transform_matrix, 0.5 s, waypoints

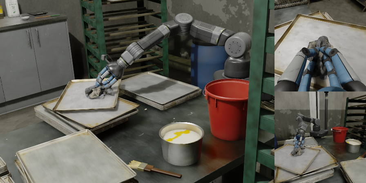R 747 202 138, 74 27 -61, -16 -82 -56, 4, tips 0 -10 148, 9 0 148, 1 10 148, -11 -1 148. Camera 335 1878 777, 12 -92 -37, -99 -10 -6
matrix: 0.649 -0.164 0.743 0.747 -0.514 -0.815 0.268 0.202 0.562 -0.556 -0.613 0.138; gripper: 0.004; thumb: 0.000 -0.010 0.148; index: 0.009 0.000 0.148; middle: 0.001 0.010 0.148; ring: -0.011 -0.001 0.148

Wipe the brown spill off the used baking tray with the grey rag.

matrix: 0.648 -0.165 0.743 0.750 -0.514 -0.815 0.267 0.201 0.562 -0.555 -0.613 0.126; gripper: 0.000; thumb: 0.000 0.025 0.119; index: -0.038 0.000 0.101; middle: 0.000 -0.037 0.103; ring: 0.038 0.000 0.102
